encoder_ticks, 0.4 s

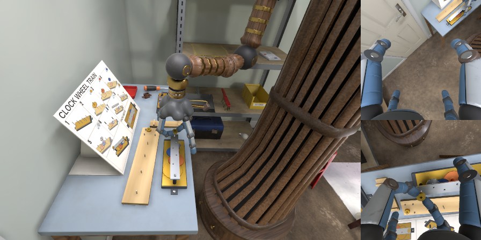R joints 7 2 -28 101 1 -103 5, 519 -72 74, 0 0 -100, 95 30 0, 18, tips 0 -19 162, 115 0 177, 0 19 162, -116 0 176. L joints 101 50 -46 132 83 -115 86, 427 566 582, 49 -16 -86, -27 -96 2, 195, tips 0 110 179, 110 0 179, 0 -110 179, -110 0 179. Torso joints 575. Camera 720 447 575, -31 -73 -61, -94 35 6
2122,2074,1725,3194,2060,879,2101,18,0,-19,162,115,0,177,0,19,162,-116,0,176,3193,2622,1526,3552,2998,742,3032,195,0,110,179,110,0,179,0,-110,179,-110,0,179,575

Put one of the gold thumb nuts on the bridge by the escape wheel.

2122,2072,1726,3184,2059,890,2101,4,0,-15,159,115,0,178,0,13,158,-116,0,176,3193,2622,1526,3552,2998,742,3032,195,0,110,179,110,0,179,0,-110,179,-110,0,179,575
